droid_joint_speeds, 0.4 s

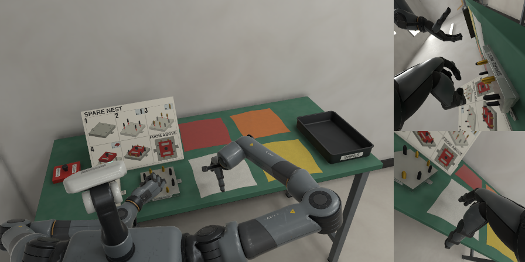R joints 60 106 -56 119 -90 51 -153, 501 -265 922, 0 0 -100, 99 17 0, 96, tips 17 -13 122, 29 106 123, 6 107 125, -18 107 121. L joints 44 55 -77 130 -45 -58 33, 511 1 925, 98 12 -18, -18 93 -32, 9, tips 17 -28 108, 26 -64 109, 6 -43 74, -13 -40 67. Torso joints 519. Base. Camera -386 -205 1778, 82 1 -58, -2 -100 -6

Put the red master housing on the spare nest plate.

[0.00, 0.00, 0.00, 0.00, 0.00, 0.00, 0.00, 0.00, 0.000, 0.000, 0.000, 0.000, 0.000, 0.000, 0.000, 0.000, 0.000, 0.000, 0.000, 0.000, 0.00, 0.03, 0.02, 0.03, 0.05, -0.01, -0.01, 0.73, 0.000, 0.030, 0.000, 0.001, -0.033, 0.000, 0.000, 0.000, 0.000, 0.000, 0.000, 0.000, 0.000, 0.000, 0.000, 0.000]
